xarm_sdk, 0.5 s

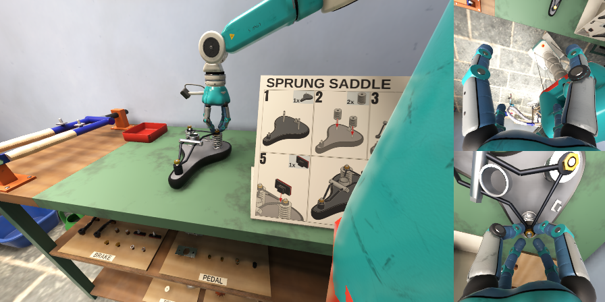R 474 -402 109, 0 0 -100, 10 -100 0, 22, tips 0 -18 123, 18 0 123, 0 17 123, -18 0 123. L 420 -9 525, 0 0 -100, 0 -100 0, 126, tips 0 73 123, 73 0 123, 0 -73 123, -73 0 123. Base. Head -49 29. Camera 136 -68 278, 58 -66 -48, -75 -66 0
right.set_servo_cartesian([474.1, -402.1, 108.8, -179.9, -0.2, 5.7])
right.set_gripper_position(150)
right.move_thumb(0.0, -18.2, 123.0)
right.move_index(17.6, 0.0, 122.7)
right.move_middle(0.0, 17.4, 122.8)
right.move_ring(-17.6, 0.0, 122.8)
left.set_servo_cartesian([419.6, -9.0, 525.3, -180.0, 0.1, 0.0])
left.set_gripper_position(850)
left.move_thumb(0.0, 72.7, 123.1)
left.move_index(72.8, 0.0, 123.1)
left.move_middle(0.0, -72.8, 123.1)
left.move_ring(-72.8, 0.0, 123.1)
base.move(0.0, 0.0, 0.0)
head.move(-48.7, 28.5)

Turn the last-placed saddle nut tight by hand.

right.set_servo_cartesian([473.8, -402.3, 104.9, -180.0, -0.5, 70.3])
right.set_gripper_position(94)
right.move_thumb(0.0, -13.8, 121.4)
right.move_index(12.0, 0.0, 120.7)
right.move_middle(0.0, 11.9, 120.7)
right.move_ring(-12.0, 0.0, 120.7)
left.set_servo_cartesian([419.6, -8.9, 525.1, -180.0, 0.1, 0.0])
base.move(0.1, 0.0, 0.0)
